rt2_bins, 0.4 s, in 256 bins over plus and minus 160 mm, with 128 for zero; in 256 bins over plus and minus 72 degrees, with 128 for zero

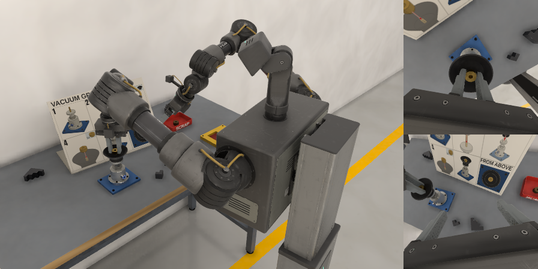R 555 -86 219, 59 22 -78, 34 -94 -1, 110. L 619 126 150, 0 0 -100, -86 -51 0, 22. Base. Camera -357 896 968, 51 -68 -53, -80 -60 0

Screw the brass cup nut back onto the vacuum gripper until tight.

0 128 128 128 128 128 128 1 129 128 128 129 128 43 224 128 128 128
